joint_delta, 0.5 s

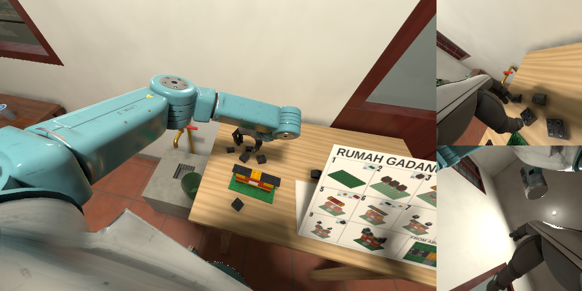R joints -11 15 23 140 -30 40 30, 377 -243 430, 90 21 38, -43 54 72, 96, tips 15 -12 123, 21 106 124, 4 106 125. L joints 84 11 -98 73 55 -105 140, 543 132 87, 0 0 -100, -26 -97 0, 45, tips 15 -17 124, 21 -77 125, 4 -77 125. Torso joints 281. Base. Head 29 52. Camera 145 36 587, 55 30 -78, 48 -88 0

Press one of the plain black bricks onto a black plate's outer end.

R500500500499500500500500t500500500i500500500m500500500 L479492493477483523499501t500500500i500500500m500500500 B500500500
